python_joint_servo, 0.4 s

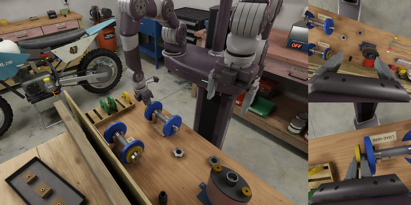R joints -2 39 25 117 9 14 -1, 291 -170 940, -27 3 -96, 11 99 0, 12. L joints 12 4 2 122 0 53 -12, 352 252 1221, 0 0 -100, 0 100 0, 94. Torso joints 843. Base. Camera 785 401 1554, -54 -57 -62, -70 71 -5
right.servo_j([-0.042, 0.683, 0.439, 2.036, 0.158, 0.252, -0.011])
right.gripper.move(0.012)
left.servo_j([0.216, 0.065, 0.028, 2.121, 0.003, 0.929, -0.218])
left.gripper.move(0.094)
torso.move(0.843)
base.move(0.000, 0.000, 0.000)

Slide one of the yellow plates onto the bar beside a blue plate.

right.servo_j([-0.041, 0.672, 0.426, 2.040, 0.139, 0.278, 0.010])
right.gripper.move(0.027)
